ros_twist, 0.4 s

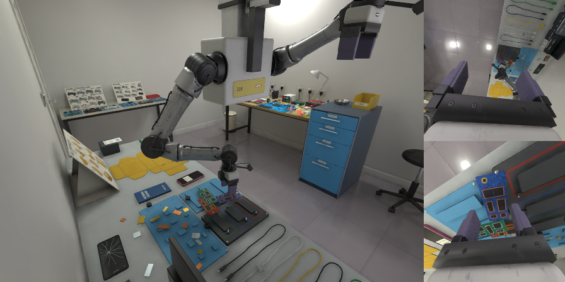R 164 -188 865, 2 -2 -100, 97 -26 2, 62. L 508 -52 1435, 0 0 -100, 0 -100 0, 94. Base. Camera 752 -704 1449, -74 54 -40, 59 80 -2

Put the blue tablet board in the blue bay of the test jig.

right_twist: {linear: {x: 0.007, y: -0.001, z: -0.002}, angular: {x: 0.05, y: 0.02, z: -0.01}}
right_gripper: {position: 0.062}
left_twist: {linear: {x: 0.000, y: 0.000, z: 0.000}, angular: {x: 0.00, y: 0.00, z: 0.00}}
left_gripper: {position: 0.094}
cmd_vel: {linear: {x: 0.000, y: 0.000}, angular: {z: 0.000}}
